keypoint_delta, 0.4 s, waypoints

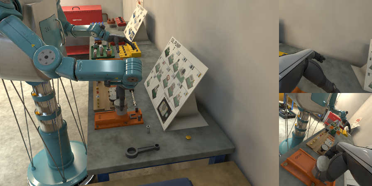R -86 502 782, -14 99 -3, -18 0 98, 49, tips 15 13 124, 21 77 125, 4 76 125. L -89 456 1330, 50 57 -65, -79 0 -62, 96, tips 15 12 123, 21 -106 124, 4 -106 125. Base. Camera 588, -1 50 86, 100 1 0

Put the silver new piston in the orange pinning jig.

R499515498496501516502500486t502532493i499478495m500488497 Lt500500500 B500500500
